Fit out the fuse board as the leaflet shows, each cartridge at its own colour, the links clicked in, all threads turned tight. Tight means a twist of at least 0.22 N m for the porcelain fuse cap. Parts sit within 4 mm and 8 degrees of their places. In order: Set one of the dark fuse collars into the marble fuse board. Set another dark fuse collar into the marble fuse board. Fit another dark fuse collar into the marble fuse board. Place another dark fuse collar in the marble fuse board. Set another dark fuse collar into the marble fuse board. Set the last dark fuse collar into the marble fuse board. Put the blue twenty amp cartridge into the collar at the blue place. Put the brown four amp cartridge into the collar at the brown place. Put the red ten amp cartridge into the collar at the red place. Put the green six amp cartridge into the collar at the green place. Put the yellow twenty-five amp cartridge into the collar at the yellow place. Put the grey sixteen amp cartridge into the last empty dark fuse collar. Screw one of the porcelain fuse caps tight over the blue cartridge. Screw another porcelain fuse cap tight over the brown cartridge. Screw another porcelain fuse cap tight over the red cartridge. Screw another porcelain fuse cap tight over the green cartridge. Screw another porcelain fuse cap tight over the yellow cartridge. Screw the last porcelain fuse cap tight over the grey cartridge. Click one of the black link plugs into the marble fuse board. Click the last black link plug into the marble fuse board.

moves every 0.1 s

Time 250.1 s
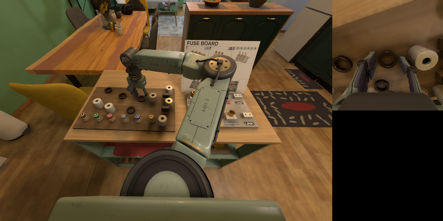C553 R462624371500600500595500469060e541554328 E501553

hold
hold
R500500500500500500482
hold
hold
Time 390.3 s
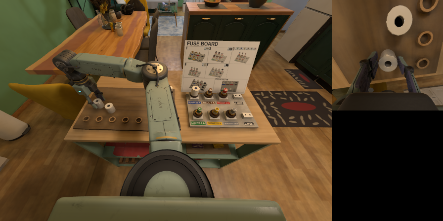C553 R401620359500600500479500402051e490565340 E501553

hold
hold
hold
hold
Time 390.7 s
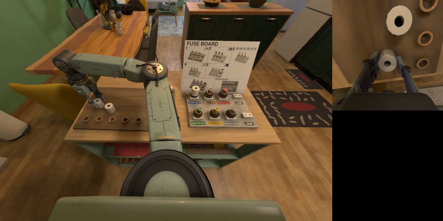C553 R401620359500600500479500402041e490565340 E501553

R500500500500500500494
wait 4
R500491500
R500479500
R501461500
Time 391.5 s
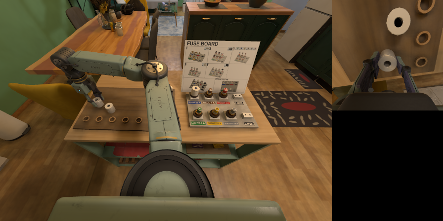C553 R401617359500600500479500402041e490563339 E501553

R505449500
R522447502500498500500
R541455504500496500500
R558472506499491500500
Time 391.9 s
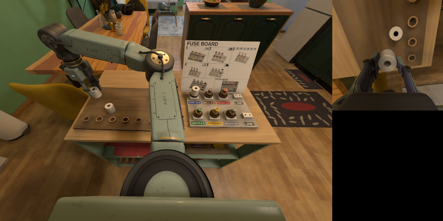C553 R410597359499600501481501402041e497553338 E501553

R565487506499486499500e559488494
R568497506499481499500e562491490
R569500506500477499500
R569500507499475499500e559502485
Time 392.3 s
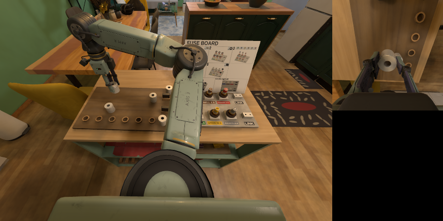C553 R437592362499600501506501400041e522550335 E501553

R570501507499474499500e560496478
R569501506499475500500e556497475
R570501506500474500500e554503473
R570500507500474499500e550499469
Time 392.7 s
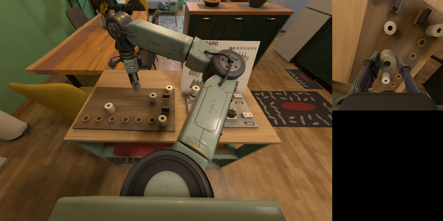C553 R465593364499600500542501409041e545550325 E501553

R569500507500474499500e545500468
R568500506500475499500e540500467
R568501506500474499500e537498465
R568500507500474499500e533499465
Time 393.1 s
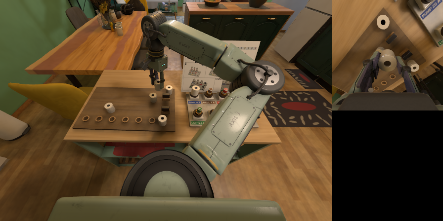C553 R494593366500600500571500430041e563550311 E501553

R569500507500474500500e529500466
R568500507499475500500e525498466
R568500507500475499500e520501472
R569500506500475499500e518502473
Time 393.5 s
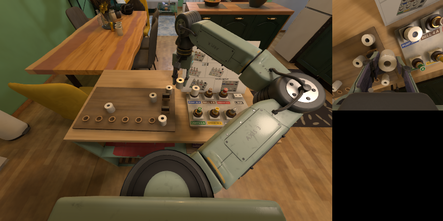C553 R522593369499600500592500460041e574550297 E501553

R567500506500477499500e514496474
R566500506500482499500e511496477
R562501506501487499500
R553504505501492499500
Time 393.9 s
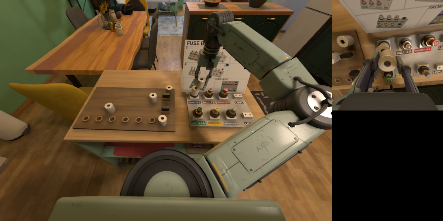C553 R550593371500600500599500486041e579550288 E501553

R543506504500495499500
R530508503
R522510503
R511510502
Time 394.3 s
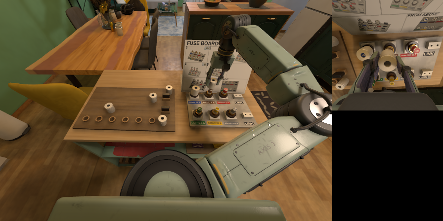C553 R564596373500600500600500490041e580553286 E501553

R505508501
R501505500
R500503500
R500501500
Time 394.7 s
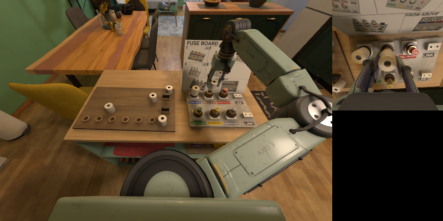C553 R566599373501600500600499490041e581554285 E501553

hold
hold
R500502500
R500505500
R500510500
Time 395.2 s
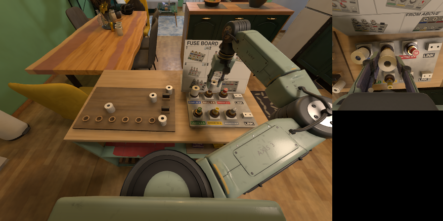C553 R566600373501600500599499490041e581555285 E501553

R500514500
R500515500
R500514500
R500511500
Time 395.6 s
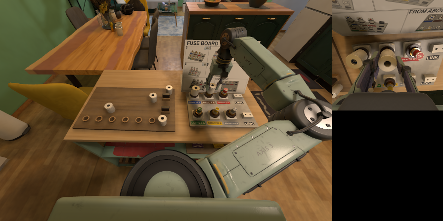C553 R566606373501600500599499490041e582558285 E501553

R500509500
R500505500
hold
hold
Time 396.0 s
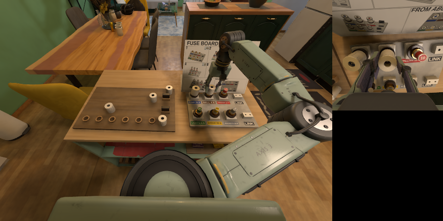C553 R566608373500600500599500490041e582559285 E501553

R500501500500506500500
R500501500500514500500
R500501500500532500500
R500501500500549500500
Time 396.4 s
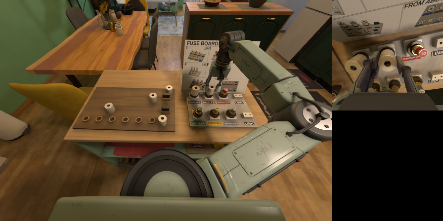C553 R566608373500600500595500469041e582558285 E501553

R500501500500559500500
R500501500500559500500
R500501500500560500500
R500501500500559500500
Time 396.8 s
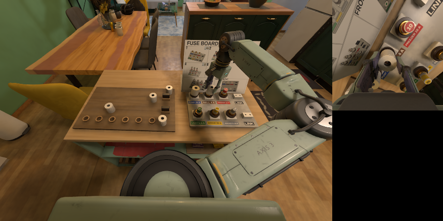C553 R565608373500600500539500408041e582555285 E501553

R500501500500559500500
R500501500500560500500
R500501500500561500500
R500501500500561500500
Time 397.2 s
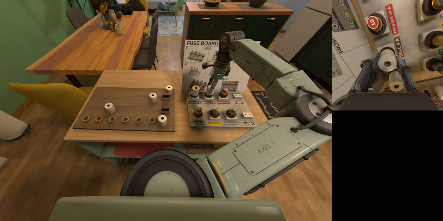C553 R565608373500600500456500410041e581552284 E501553

R500501501500559500500
R500501501500560500500
R500501501500560500500
R500501501500561500500
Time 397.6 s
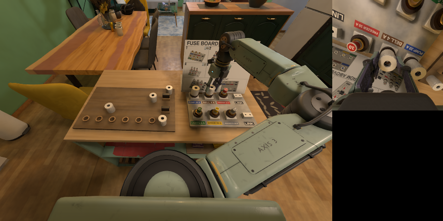C553 R565608373500600500404500473041e580548284 E501553

R500501501500561500500
R500501501500559500500
R500501500500561500500e499496500
R501501500500559500500e500500500
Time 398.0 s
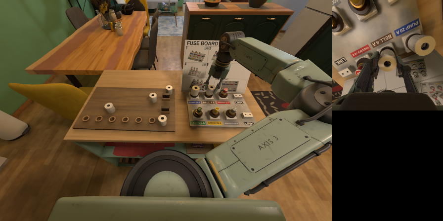C553 R565608373500600500411500546041e579544284 E501553

R501501500500560500500
R501501500500560500500e501502500
R501501500500560500500
R501501500500560500500e499498500
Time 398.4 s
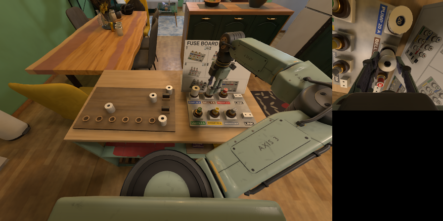C553 R566609373500600500487500599041e579544284 E501553

R500501500500560500500e500501500
R500501500500561500500e501503500
R500501500500560500500
R500501500500555500500
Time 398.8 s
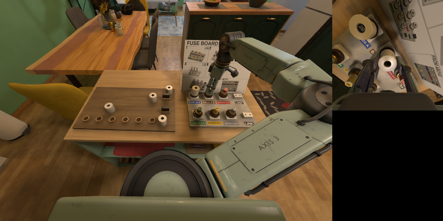C553 R566608373500600500566500575041e578543283 E501553

R501501500500536500500
R501501500500515500500
hold
hold
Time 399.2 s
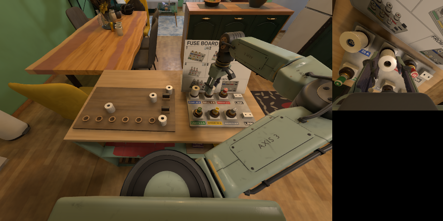C553 R566609373500600500587500550041e577541283 E501553

R500501500500494500510
R500501500500486500509
R500501500500469500500
R500500500500451500500
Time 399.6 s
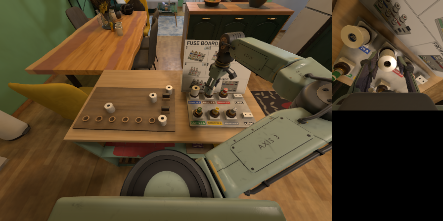C553 R566609373500600500573500568051e578542283 E501553

R500499500500443500500
R500500500500441500500
R500500500500441500500
R500500500500442500500e504514501
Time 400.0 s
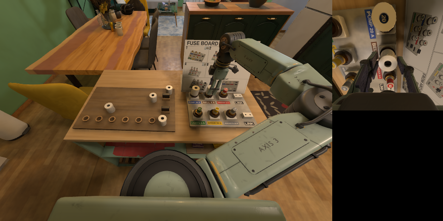C553 R566609373500600500500500600050e580547283 E501553

R499500500500441500500
R500500501500442500500
R500500500500442500500
R500500500500441500500
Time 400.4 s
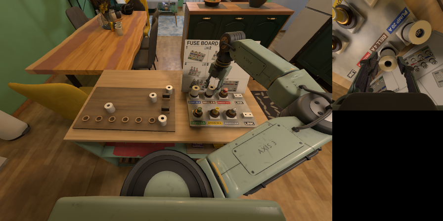C553 R566608373500600500426500567050e581552284 E501553

R500500500500441500500
R500500501500441500500
R499500500500440500500
R499500500500441500500
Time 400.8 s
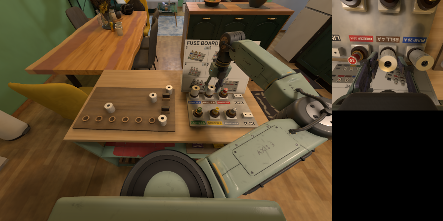C553 R566608373500600500400500500050e581555284 E501553

R500500500500441500500
R500500500500442500500
R500500500500441500500
R500500500500440500500
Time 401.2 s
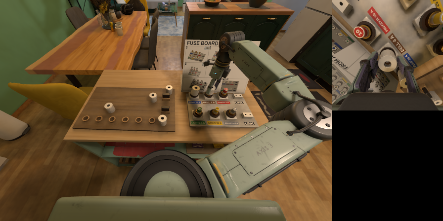C553 R566608373500600500441500419050e582558285 E501553

R500500500500440500500
R500500500500441500500
R500500500500442500500
R500500500500441500500
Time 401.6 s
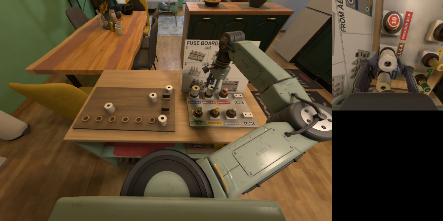C553 R566608373500600500522500402050e582560285 E501553

R500500500500441500500
R500500500500445500500
R500500500500465500500
R500500500500486500500
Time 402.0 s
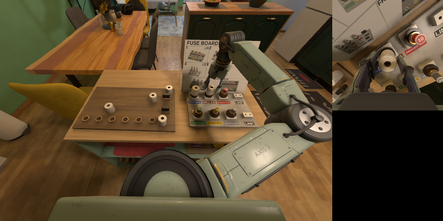C553 R566608373500600500581500441050e582562285 E501553

hold
R500501500500500500500
R500501500500501500486
R500500500500506500500
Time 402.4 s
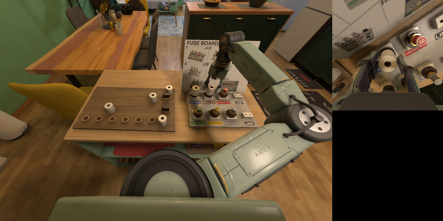C553 R565608373500600500582500443049e582562285 E501553

R500500500500514500500
R500500500500532500500
R500500500500549500500
R500500500500558500494
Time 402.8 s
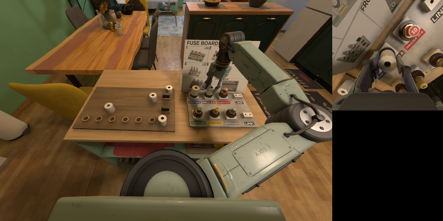C553 R566609373500600500551500414041e582561285 E501553

R500500500500560500500e500498500
R500500500500560500500
R500500500500560500500
R500500501500561500500
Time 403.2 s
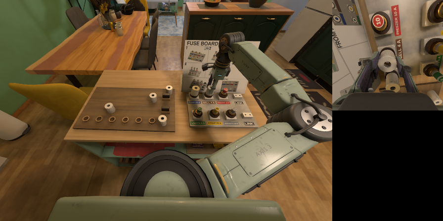C553 R566609373500600500479500402041e582560285 E501553

R500500501500561500500
R500500501500560500500
R500500501500560500500
R500500501500560500500
